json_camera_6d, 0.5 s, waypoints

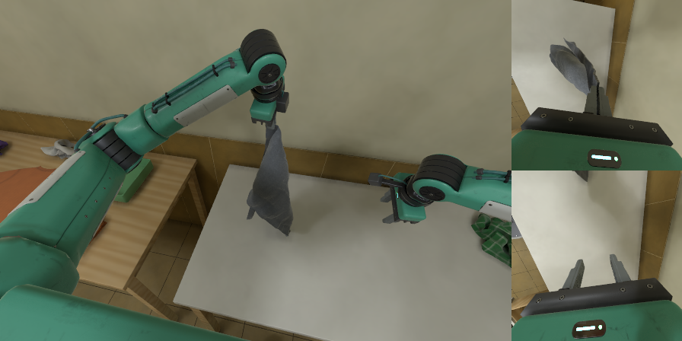R 364 109 621, 4 45 89, 15 -88 44, 50. L 41 -126 597, 14 37 92, 32 -89 31, 3. Base. Head 12 46. Camera 1704, 0 -69 -72
{"right": {"position": [0.364, 0.109, 0.621], "rotation": [-0.988, -0.111, 0.105, 0.146, -0.884, 0.443], "gripper": 0.050}, "left": {"position": [0.041, -0.126, 0.597], "rotation": [-0.938, -0.251, 0.240, 0.319, -0.895, 0.312], "gripper": 0.003}, "base": [0.000, 0.000, 0.000], "head": [0.202, 0.801]}

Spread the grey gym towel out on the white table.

{"right": {"position": [0.364, 0.108, 0.621], "rotation": [-0.988, -0.111, 0.105, 0.146, -0.884, 0.443], "gripper": 0.050}, "left": {"position": [0.041, -0.127, 0.597], "rotation": [-0.938, -0.249, 0.240, 0.318, -0.895, 0.313], "gripper": 0.004}, "base": [0.000, 0.000, 0.000], "head": [0.200, 0.801]}
